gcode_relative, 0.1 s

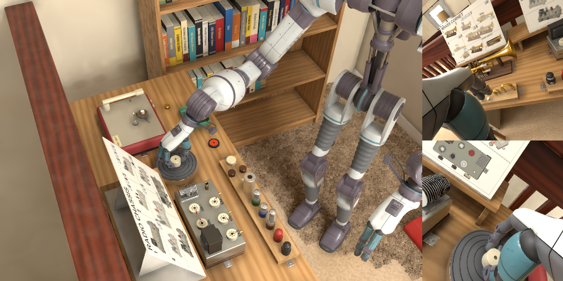R 658 -366 53, 0 -1 -100, 92 -39 1, 27, tips 22 34 153, 34 80 154, 9 83 154. L 556 356 213, 0 0 -100, -100 0 0, 119, tips 21 14 152, 30 -130 154, 6 -130 154. Base. Camera 1369 478 1404, -48 -45 -75, -68 73 0

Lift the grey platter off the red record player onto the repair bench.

T1 G91 G1 X0.0 Y0.0 Z0.0 A0.0 B0.0 C0.0 S12.6
T1 M100 (thumb) -2.0 -16.0 6.0
T1 M100 (index) 1.0 7.0 3.0
T1 M100 (middle) 1.0 8.0 4.0
